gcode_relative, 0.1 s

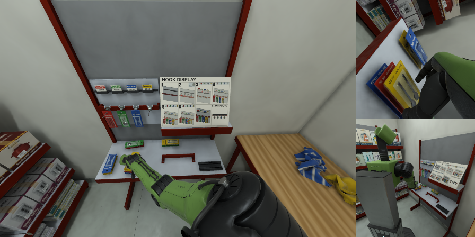R 687 -153 70, 34 -42 -84, 78 63 0, 39, tips 15 10 124, 15 84 125, 6 44 74, -10 40 66. Base. Head -44 38. Camera 112 -61 832, 56 -55 -62, -70 -71 0

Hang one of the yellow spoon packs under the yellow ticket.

G91 G1 X-0.1 Y0.4 Z-0.1 A0.0 B0.0 C0.0 S31.4
M100 (thumb) 0.0 3.0 0.0
M100 (index) 0.0 -2.6 0.0
